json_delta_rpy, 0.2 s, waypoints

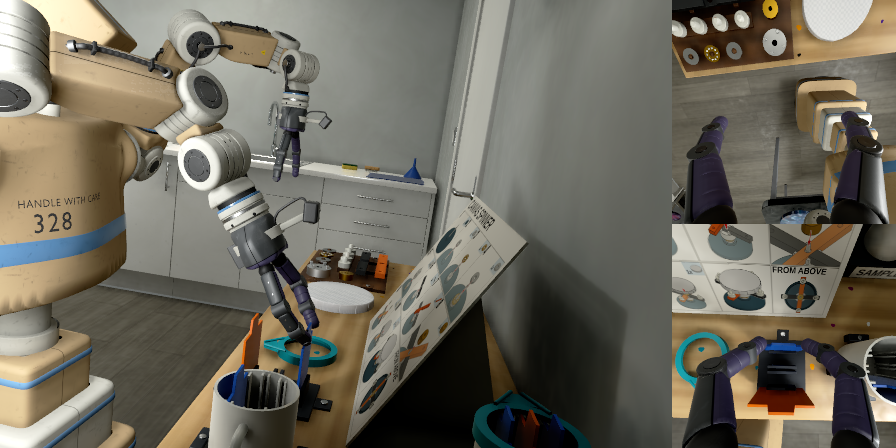R 577 -196 924, 58 4 -81, 7 -100 0, 39, tips 0 -28 146, 0 28 147. L 370 361 1053, 0 0 -100, 0 -100 0, 126, tips 0 75 146, 0 -74 147. Base. Camera 713 -835 1175, -17 97 -18, 97 20 13

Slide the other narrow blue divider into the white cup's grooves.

{"right": {"position": {"x": 0.1, "y": 0.0, "z": 0.3}, "grip": 0.19, "thumb": {"thumb_x": 0.0, "thumb_y": 4.0, "thumb_z": -1.0}, "index": {"index_x": 0.0, "index_y": -5.0, "index_z": -1.0}}, "left": {"position": {"x": 0.0, "y": -0.1, "z": 0.0}}}
